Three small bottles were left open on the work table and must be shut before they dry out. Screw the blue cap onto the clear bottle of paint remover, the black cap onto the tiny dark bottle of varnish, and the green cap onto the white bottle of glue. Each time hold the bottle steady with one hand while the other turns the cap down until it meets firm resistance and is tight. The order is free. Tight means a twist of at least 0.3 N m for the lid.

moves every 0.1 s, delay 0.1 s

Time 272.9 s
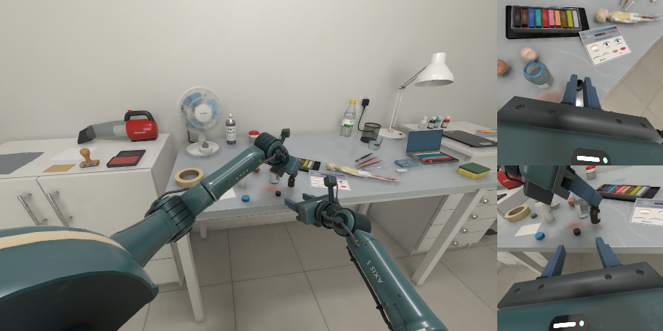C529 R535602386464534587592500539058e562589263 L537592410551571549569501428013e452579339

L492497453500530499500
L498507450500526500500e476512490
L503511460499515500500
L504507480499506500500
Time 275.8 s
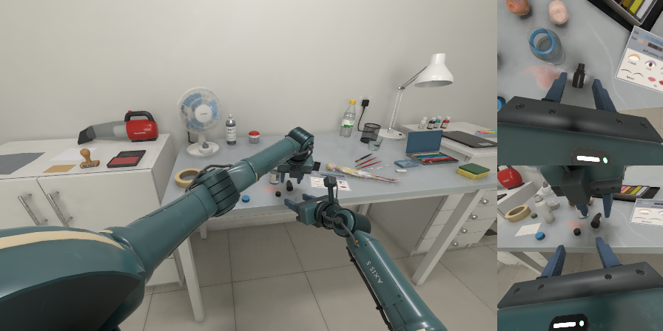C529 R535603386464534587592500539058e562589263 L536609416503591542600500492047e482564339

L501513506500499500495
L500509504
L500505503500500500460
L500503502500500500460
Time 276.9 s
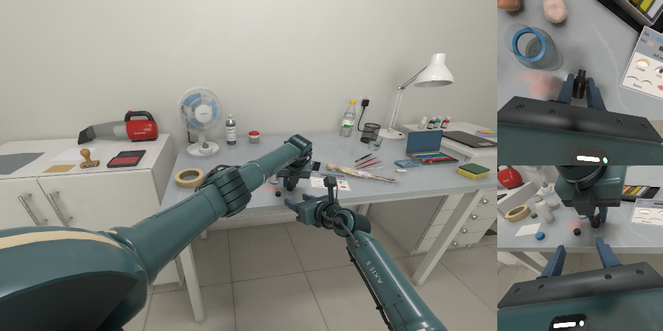C529 R535603386464534587592500539058e562589263 L536613418503591542600500493024e486563338

R501499498500499500500 L503472496503502499500
R506494485499496500500 L505467500511506498500
R512489472499493500497 L507472504519509498500e467509509
R516486465498490499500 L509478506522511496500
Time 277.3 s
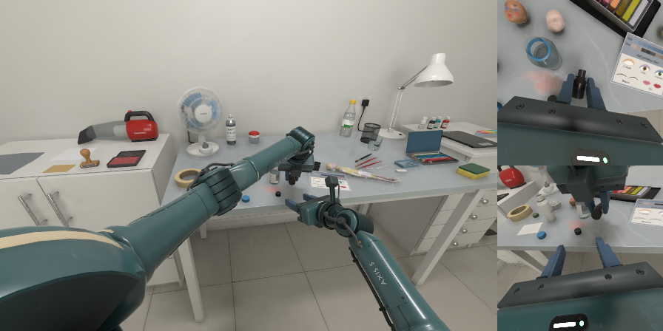C529 R536601381460535585591500542056e568593259 L538602417507585552599500486024e476565341

R515484464498489499500 L510484506522512495500
R515480465499489499500 L511486505521513494500
R515477467499489499500 L512486502520514493500
R515472470498489499500 L513486498519516493500
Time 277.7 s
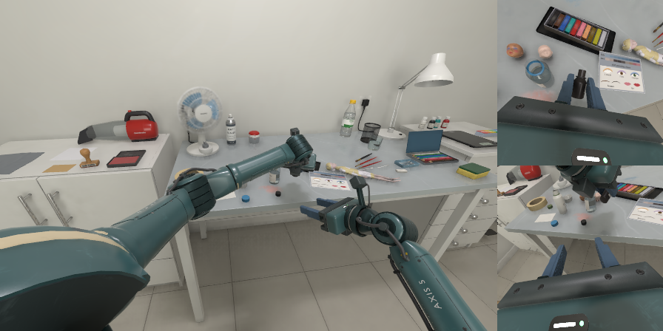C529 R543593366449537577583499556055e580595251 L543595419525563573595500468024e463570342

R515469472498489499497 L514486494518517492500
R514467475498489499500 L515487491515518491500
R515466477499489499500 L516487487514519491500
R514467479499490499500 L515487483512520491500
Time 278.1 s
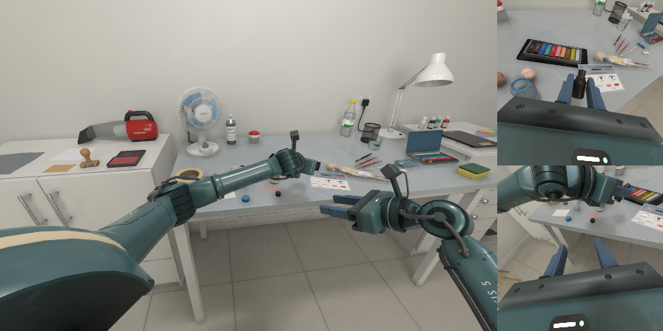C529 R549580354438540567573500568052e590589249 L549589416551539576583500444024e453574341

R512472482499492500500e511487502 L515488480511520491500
R506482489499495500500 L514490479509520490500
L513491477508521490500e487505496
R500500500500499500500 L511490474507521491500e488500498
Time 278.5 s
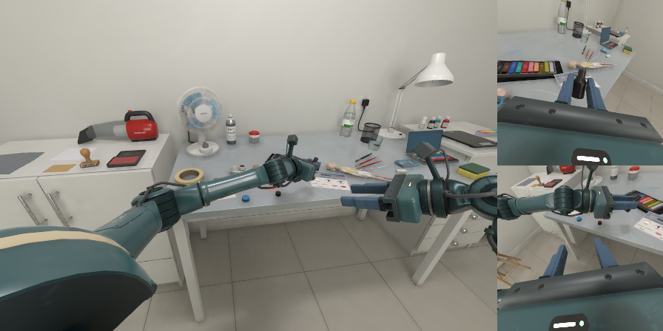C529 R553570348432542560566500575052e593585249 L555585407577519561562500422024e446577339

L510489472506521490500e488489503
L509490471505521490500e491475509
L506491471505521490500e493468510
L503490470504522489500e499471509
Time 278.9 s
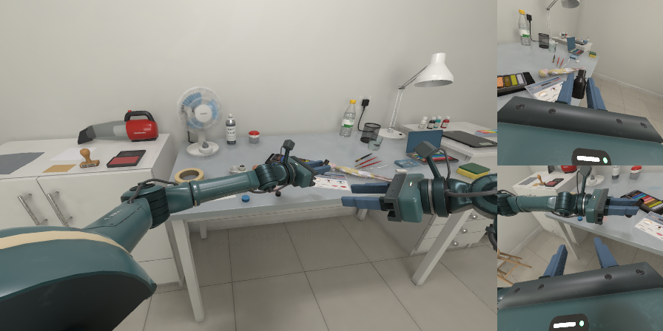C529 R553571348431542560566500575052e593585249 L559580395594502535535500406024e442568342

L501491469502522490500
R500500500 L499492468501522491500
L498492467500522490500e508489504
L496492468500523490500
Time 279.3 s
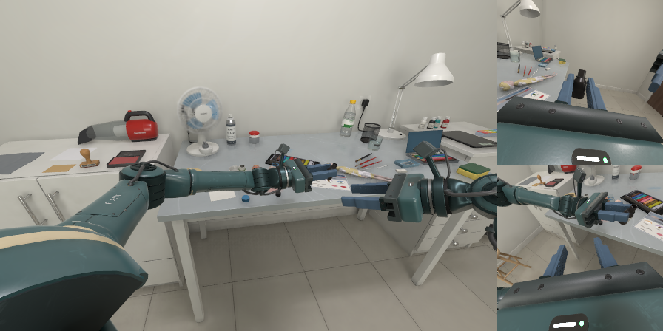C529 R553571348432542560566500575052e593585249 L559577381599487503503500400024e443561344

L492492469499523490500
L490493469498523491500
L488493469498523491500e515497502
L486493469497523491500
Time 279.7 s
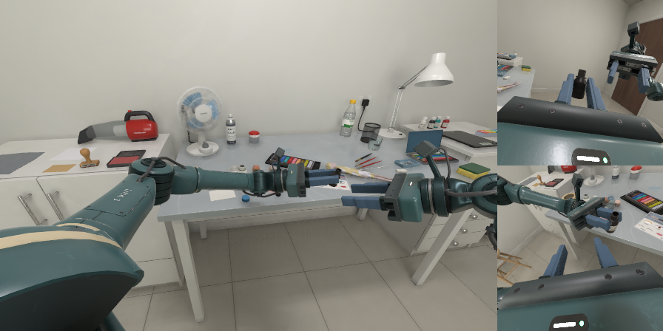C529 R553570348432542560566500575052e593585249 L555573368592473470469500405024e449560345

L485492469496523492500
L486493471496522493500
L487494475496520493500
L492497485497512496500
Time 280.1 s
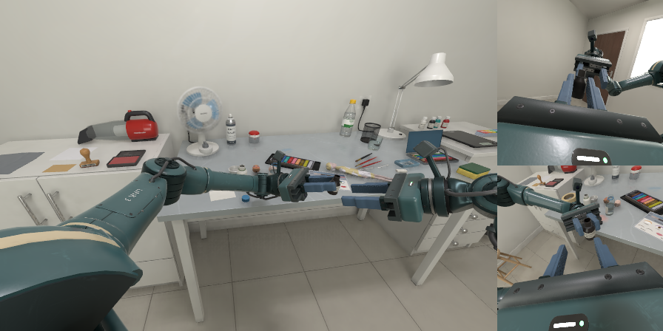C529 R553570348432542560566500575052e593585249 L549570355573461444439500420024e455562345

hold
hold
hold
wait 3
R493506506
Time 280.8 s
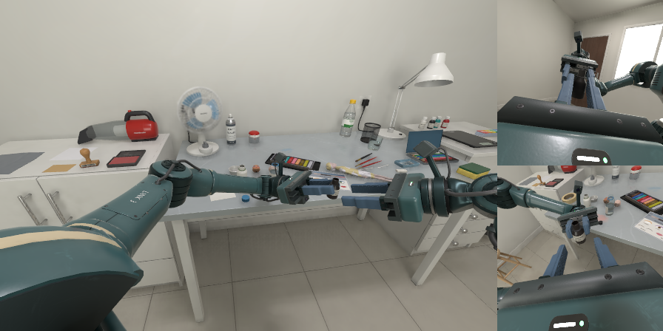C529 R553570348432542560566500575052e593585249 L548570352568458440434500425024e455562345

R487512511500500500493
R486512512
R489508509500500500489
R493505506
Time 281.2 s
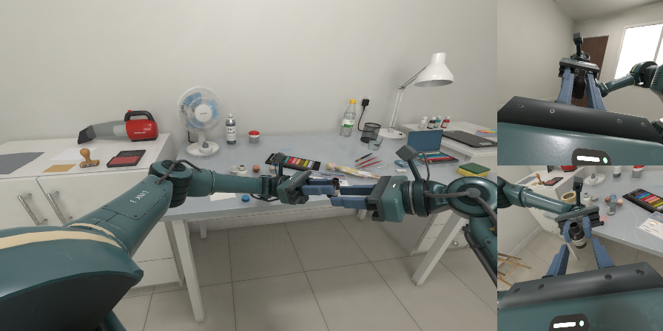C529 R548575352431542560566500575041e589586252 L548570352568458440434500425024e455562345

R496503504500500500460
R498501502
R499500501
hold
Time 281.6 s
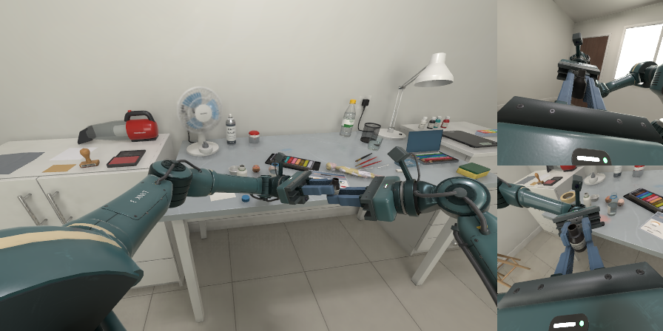C529 R547576353431542560566500575024e588586253 L548570352568458440434500425024e455562345

hold
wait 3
L500500500500500500520
hold
hold
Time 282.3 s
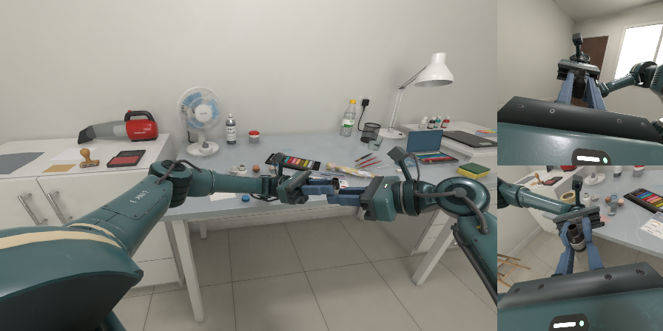C529 R547576353431542560566500575024e588586253 L548570352568458440434500425033e455562345

hold
hold
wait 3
L493495513501496501500
L488492527503491503500
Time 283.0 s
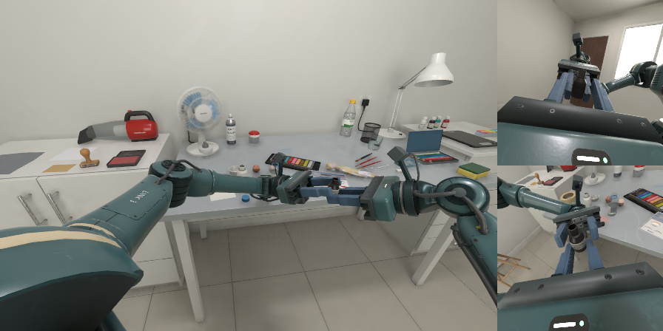C529 R547576353431542560566500575024e588586253 L547570353569458441435500424044e454561345

L494496532505485506500
R500500500 L506502532506480509500e482485501
L511506530505477511500e482482501
L512507529504477511500
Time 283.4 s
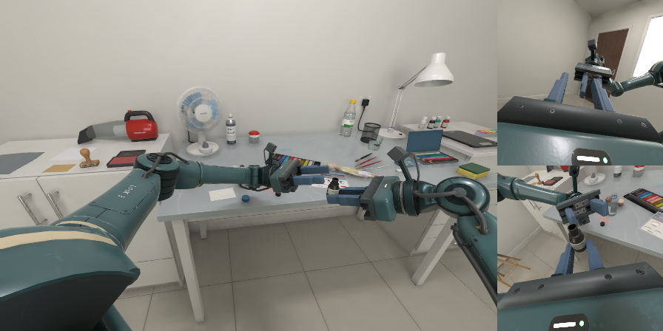C529 R547576353431542560566500575024e588585253 L547569367585470457456500410044e446555345

L511509529504478512500
L509509529503478512500
L506509528502479513500
L505509527501479514500
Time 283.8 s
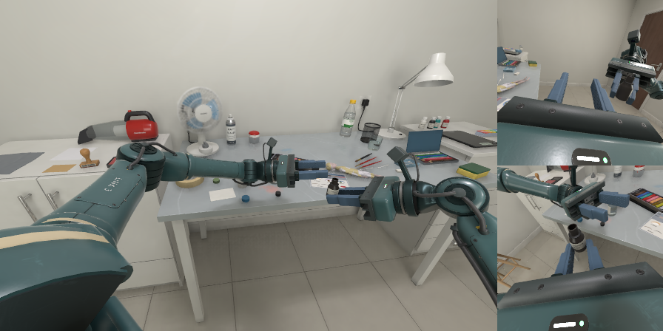C529 R547576353431542560566500575024e588586253 L551573379599488487487500401044e440551345

L502511527500479514500
R500501501500501500500 L499511528499480515500
R498506506500503500500 L496512527497481516500
R495511510500505500500 L495512526496481516500
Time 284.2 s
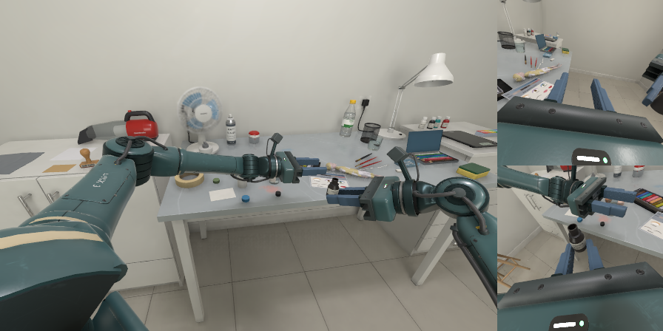C529 R547576354432542560567500575024e588586253 L552577391598511518518500402044e437547344

R494513513500506500500 L493513525495481516500
R494514514500506499500 L491513523494482516500
R494514514500506499500 L489513520493482516500
R494514513500507500500 L486513518491482516500
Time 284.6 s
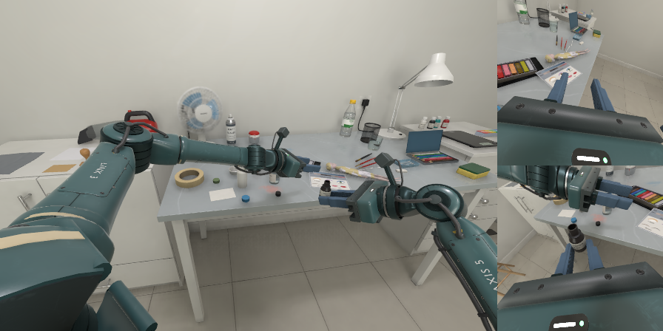C529 R544582360438542566573500569024e584588254 L548583402584536541544500410044e441537345

R494515513500507500500 L484513516490481516500e523467498
R495515514500506500500 L482511515489481516500e520478498
R494514514500506500500 L481512510487482516500e516492500
R494514514500507500500 L481512507485482515500e513504502
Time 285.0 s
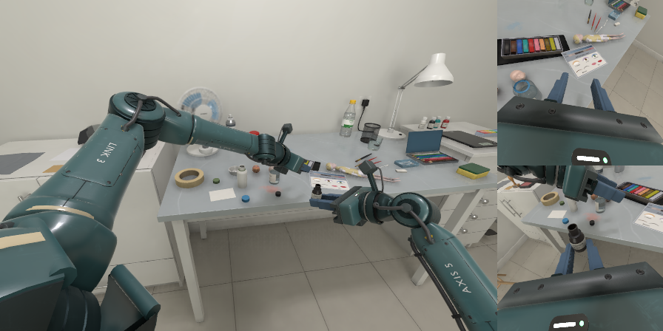C529 R541589366444542572579500561024e580589256 L541588409559560554568500426044e449527344

R494514514500507500500 L481511504483482514500e512511503
R494515514500506500500 L482510501482482513500e518507502
R494515513500506500500 L482508497481481513500
R495514513500507499500 L484506494480481511500
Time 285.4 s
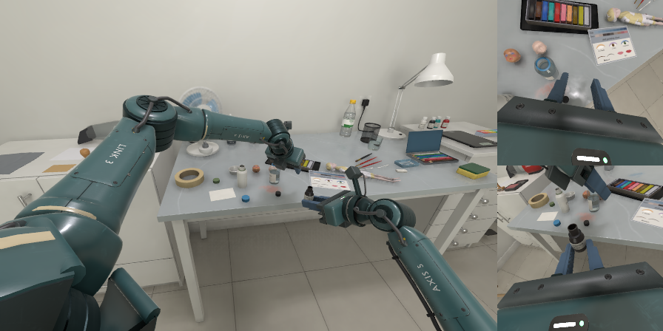C529 R539595372451542577585500553024e575590258 L533593410529583547585500448044e457529345

R495512512500506499500 L485505491479481510500
R495511511500505500500 L485506488478482509500
R496509509501504500500 L487510487477482507500
R497508507500504500500 L488517488478483506500
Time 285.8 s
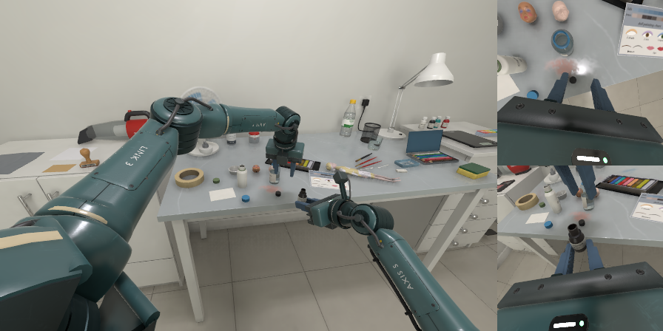C529 R536600377458542581589500546024e570590260 L526595406506597522597500474044e469533344

L494525493486489503500
L497528498
R500500500 L499518501
hold
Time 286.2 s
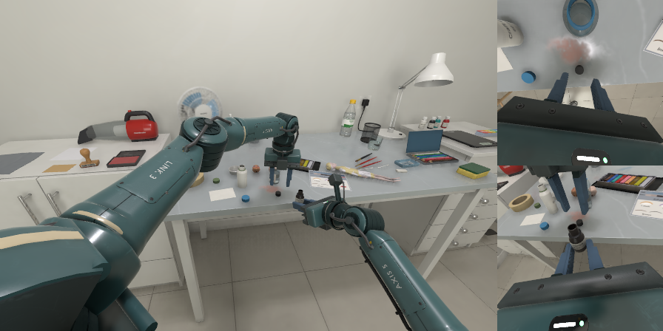C529 R536602379461542582590500543024e569590260 L524605403501600506599500487044e476540343

hold
hold
hold
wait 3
L499509502
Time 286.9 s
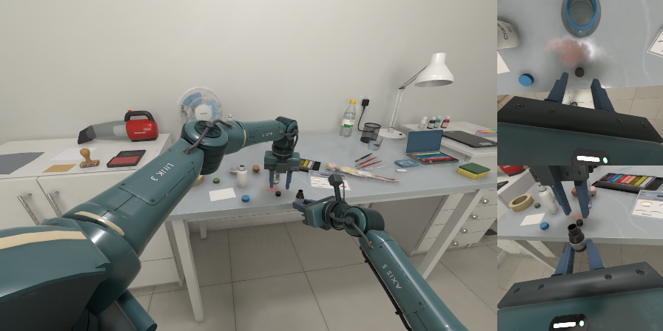C529 R536602379460542582590500544024e569590260 L524606404501600506599500487044e476540343

L498518503500500500495
L499519503
L500514501500500500497
L501509500
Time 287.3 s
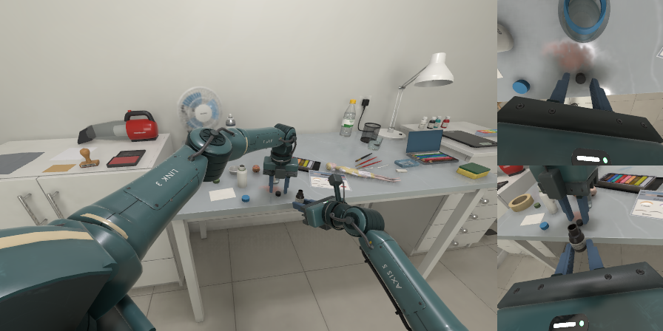C529 R536602379460542582590500544024e569590260 L524613405501600506599500487035e478545343

L500506501500500500464
L500503501
hold
hold
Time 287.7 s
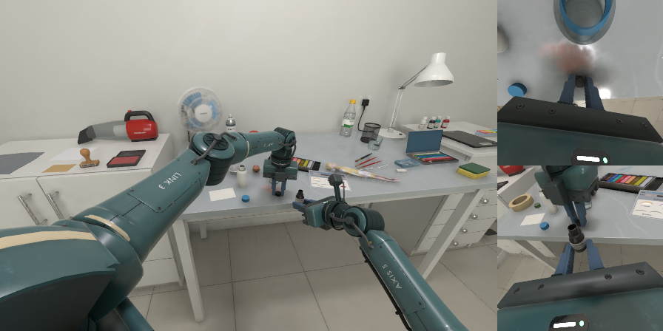C529 R536602379460542582590500544024e569590260 L524614405501600506599500487018e479546343

L500480500500485500500
L500459499500468501500
L500445497500458501500
L502444492500454500500
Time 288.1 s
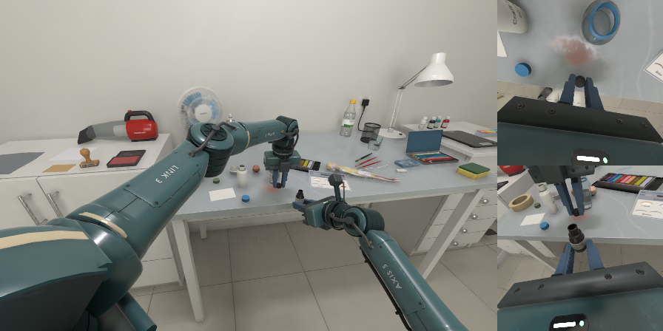C529 R536602379460542582590500544024e569590260 L524600405498600506596500527018e479539342

L508455480500453500500
L514469467500455501500
L518479458500456501500e492472496
L521484452500455500500
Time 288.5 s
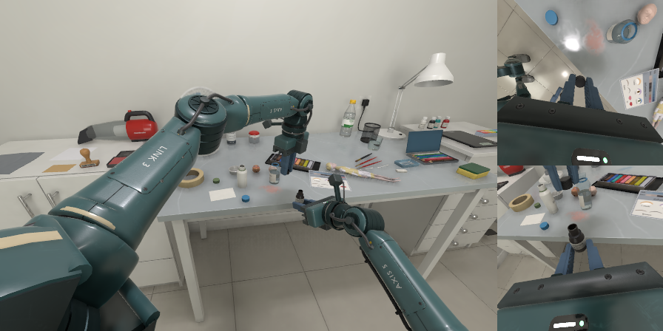C529 R536602379460542582590500544024e569590260 L529584392495600504558500581018e475526341

L519494457500462500500
L513506470499474500500
L507509484499486500500
L503505495
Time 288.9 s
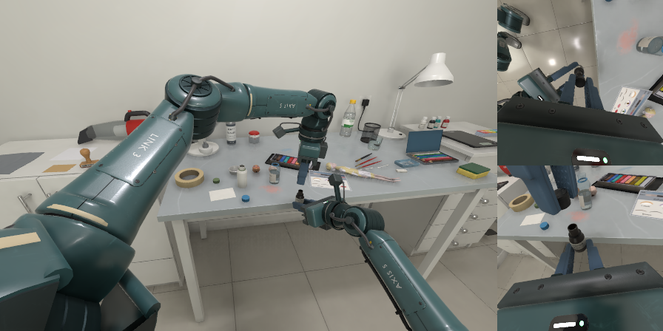C529 R536602379460542582590500544024e569590260 L535584378493600501520500598018e475521340

L501501499
hold
hold
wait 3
L501506502
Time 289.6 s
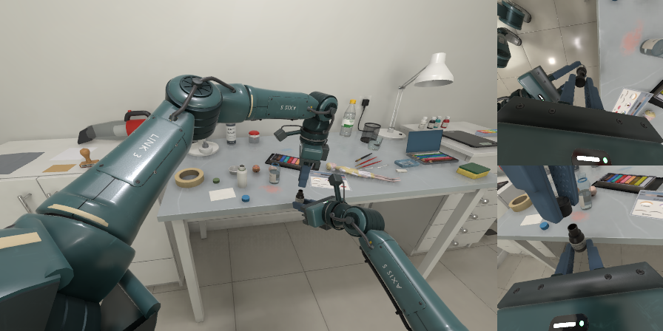C529 R536602379460542582590500544024e569590260 L536585378494600501520500598018e475521340

L501512504
L500512504
L500510502
L500507500
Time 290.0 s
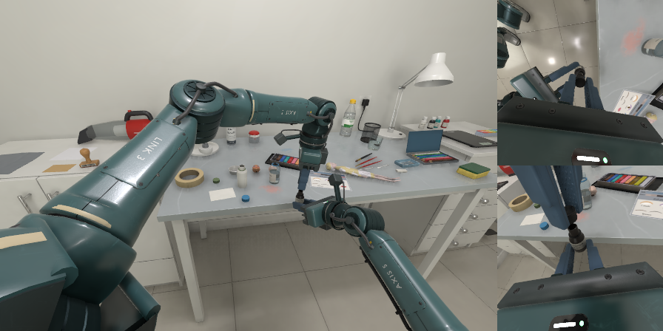C529 R536602379460542582590500544024e569590260 L536589379494600501520500598018e476524340

L500505500
L500507500
L500509500
R500499500501500500500 L499508500
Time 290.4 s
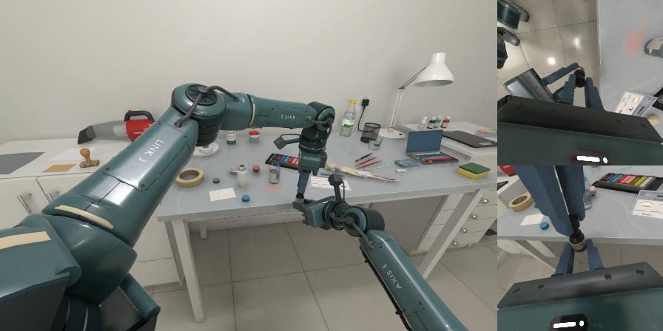C529 R536602379461543581590500543024e569590260 L536591379494600501520500598018e476525341

hold
L499504500
hold
L499503500
L499499499
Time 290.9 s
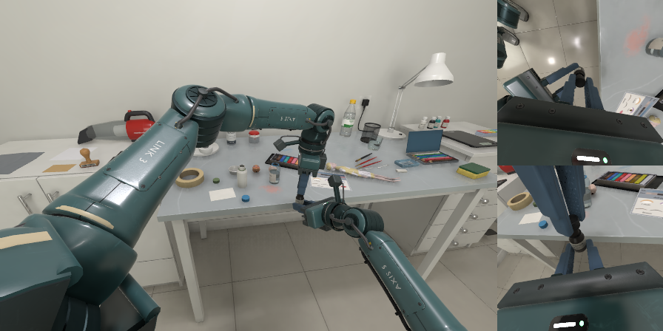C529 R536603379461543581590500543024e569590260 L536592379494600501520500598018e476525341

L499495499
hold
L500501499
L500507500
